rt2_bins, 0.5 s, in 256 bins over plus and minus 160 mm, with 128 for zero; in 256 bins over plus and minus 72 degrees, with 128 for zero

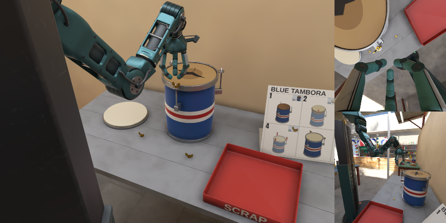R 486 -280 385, -4 0 -100, -99 10 4, 20, tips 0 -19 153, 16 9 152, -16 9 153. Base. Camera -439 -244 831, 83 0 -55, -3 -100 -4

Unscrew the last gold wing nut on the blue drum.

0 162 121 109 127 125 112 220 128 128 128 128 128 128 128 128 128 128 128 128
